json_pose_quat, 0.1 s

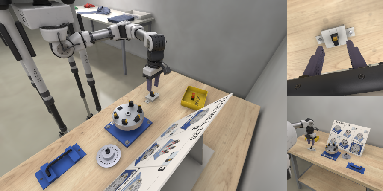R 695 221 898, 0 1 -100, 3 -100 -1, 45. Base. Camera 1058 -245 1329, -52 57 -64, 72 69 2
{"arm": {"position": [0.695, 0.221, 0.898], "rotation": [0.004, -1.000, -0.013, -0.002], "gripper": 0.045}, "base": [0.000, 0.000, 0.000]}

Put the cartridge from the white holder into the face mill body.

{"arm": {"position": [0.694, 0.221, 0.893], "rotation": [0.000, -1.000, -0.014, 0.000]}}
